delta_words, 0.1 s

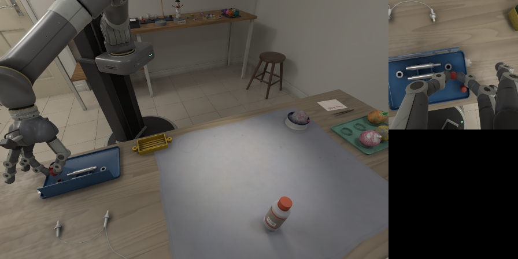R -474 465 330, 3 94 -33, -99 -1 -12, 10, tips 0 -18 176, 30 102 173, 0 16 178, -30 101 174. Base. Camera 1273, -2 68 73, 100 3 0

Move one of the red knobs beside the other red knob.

R left 5 down 13 away 11 tipaway 1 ccw 2 close 10t500510496i500497501m500483493r500496502 B500500500
